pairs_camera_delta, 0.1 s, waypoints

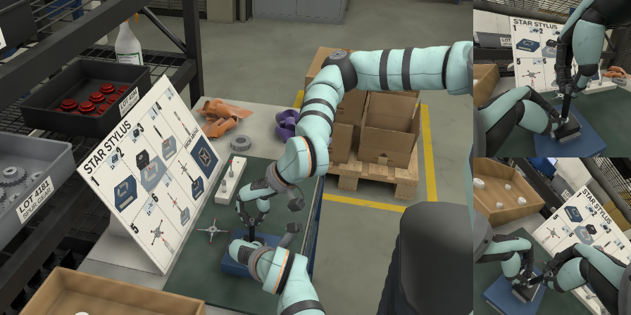R 33 132 942, 2 81 59, -96 -16 25, 2, tips 11 31 104, 20 46 105, 4 47 106. L 29 188 963, 21 11 97, 96 15 -23, 0, tips 15 -32 104, 14 -45 105, 5 -37 60. Base. Camera 1649, -2 -81 -59

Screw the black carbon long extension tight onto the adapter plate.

R: position x=+0 y=+0 z=+0 rotation rx=+0.1 ry=+2.9 rz=+2.0 grip=-2 thumb thumb_x=+6 thumb_y=+14 thumb_z=-5 index index_x=-1 index_y=-5 index_z=-2 middle middle_x=+0 middle_y=-8 middle_z=-4 | L: position x=+0 y=+2 z=+1 rotation rx=-0.3 ry=-0.1 rz=+0.1 grip=+1 thumb thumb_x=-2 thumb_y=+1 thumb_z=+0 index index_x=+0 index_y=-1 index_z=+0 middle middle_x=+0 middle_y=+0 middle_z=+0 | base forward=+1 left=+1 turn_left=+0.0
